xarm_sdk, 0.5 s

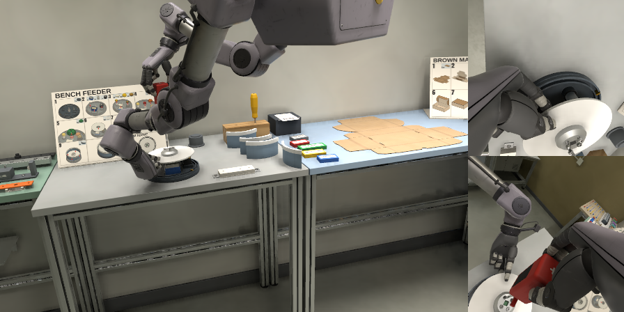R 614 -49 291, -1 -1 -100, 26 96 -2, 35, tips 17 18 124, 22 69 126, 5 69 125, -12 43 55, -28 40 51. L 603 6 66, 26 -96 -12, 3 -12 99, 0, tips 15 -40 125, 21 -54 125, 5 -54 126, -12 -43 55, -28 -40 51. Base. Camera -403 731 503, 63 -70 -34, -75 -66 -6
right.set_servo_cartesian([613.7, -49.2, 290.8, -179.0, -0.6, 164.8])
right.set_gripper_position(314)
right.move_thumb(16.7, 18.4, 124.4)
right.move_index(22.4, 69.1, 125.8)
right.move_middle(5.0, 68.6, 125.0)
right.move_ring(-11.8, 42.7, 55.3)
right.move_little(-27.7, 40.0, 51.0)
left.set_servo_cartesian([603.1, 6.1, 65.9, 96.9, -0.1, 14.9])
left.set_gripper_position(0)
left.move_thumb(14.9, -40.5, 124.7)
left.move_index(21.0, -54.2, 125.2)
left.move_middle(5.0, -53.7, 125.9)
left.move_ring(-11.8, -42.9, 55.4)
left.move_little(-27.7, -40.2, 51.1)
base.move(0.0, 0.0, 0.0)

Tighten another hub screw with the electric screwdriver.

right.set_servo_cartesian([611.7, -48.5, 285.5, -179.0, -0.5, 164.9])
right.set_gripper_position(181)
right.move_thumb(18.6, 60.4, 109.4)
right.move_index(20.5, 46.9, 118.5)
right.move_middle(5.0, 49.8, 117.1)
right.move_ring(-11.5, 41.9, 55.8)
right.move_little(-27.5, 40.1, 50.9)
left.set_servo_cartesian([603.4, 6.2, 65.6, 96.8, 0.0, 14.9])
left.move_thumb(18.5, -62.4, 115.7)
left.move_index(20.0, -44.5, 121.5)
left.move_middle(5.0, -42.8, 120.2)
left.move_ring(-11.7, -43.0, 55.3)
left.move_little(-27.6, -40.3, 51.1)
base.move(0.0, -0.1, 0.0)
